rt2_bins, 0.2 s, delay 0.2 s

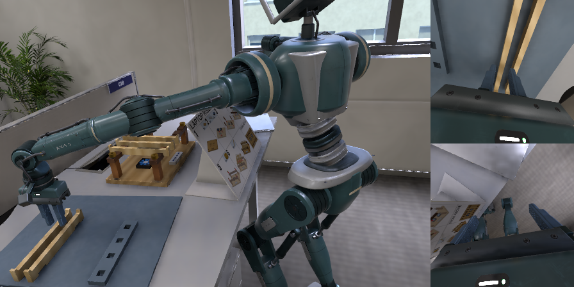R 327 -133 209, 0 0 -100, 0 -100 0, 110. L 222 787 83, 1 -1 -100, 68 74 0, 28. Base. Camera -617 766 605, 77 -48 -43, -56 -82 -9

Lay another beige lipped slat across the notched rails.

0 128 128 128 128 128 128 0 128 128 112 128 128 128 190 128 128 128
